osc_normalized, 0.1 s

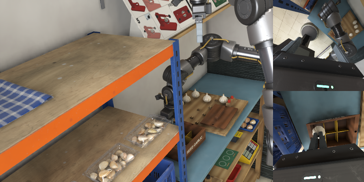R 592 -46 995, 17 -3 -99, -13 -99 1, 7. L 426 -41 1463, 0 0 -100, 34 -94 0, 110. Base. Camera 53 1015 1811, 49 -75 -45, -86 -49 -12

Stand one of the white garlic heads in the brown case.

[0.000, 0.000, 0.000, 0.000, 0.000, 0.000, 1.00, 0.000, 0.000, 0.000, 0.000, 0.000, 0.000, -1.00, 0.000, 0.000, 0.000]
